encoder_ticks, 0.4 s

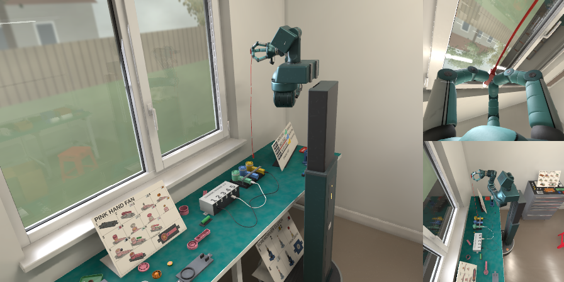R joints 77 77 131 61 -105 -66, 377 -225 1605, 93 36 0, -36 93 0, 7, tips 0 -18 137, 8 4 133, -8 5 133. Torso joints 764. Base. Camera -493 1473 1803, 55 -75 -37, -83 -55 -10
2923,2929,3537,2742,857,1301,7,0,-18,137,8,4,133,-8,5,133,764,0,0,2048

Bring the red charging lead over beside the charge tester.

3146,2906,3515,2944,966,1294,0,0,-5,128,2,0,127,-3,1,129,764,0,0,2048
